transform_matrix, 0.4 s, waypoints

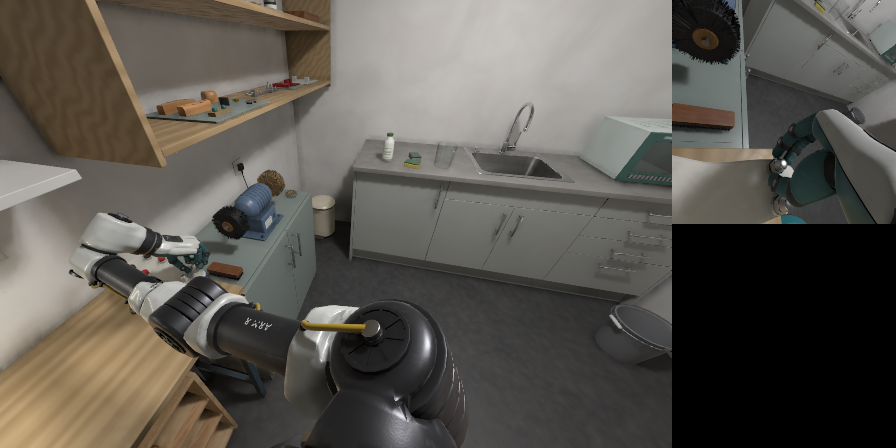R 595 -367 1025, -1 -1 -100, -38 -93 1, 17, tips 15 30 124, 24 62 126, 6 62 125, -10 43 56, -22 42 51. Base. Camera 30 -84 1535, 31 -74 -60, -92 -39 1
matrix: 0.925 -0.379 -0.005 0.595 -0.379 -0.925 -0.010 -0.367 -0.001 0.012 -1.000 1.025; gripper: 0.017; thumb: 0.015 0.030 0.124; index: 0.024 0.062 0.126; middle: 0.006 0.062 0.125; ring: -0.010 0.043 0.056; little: -0.022 0.042 0.051
base: 0.000 0.000 0.000

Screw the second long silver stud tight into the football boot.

matrix: 0.990 0.144 -0.002 0.595 0.144 -0.990 -0.008 -0.368 -0.003 0.008 -1.000 1.025; gripper: 0.022; thumb: 0.015 0.028 0.124; index: 0.024 0.065 0.126; middle: 0.006 0.066 0.125; ring: -0.010 0.041 0.062; little: -0.021 0.039 0.056
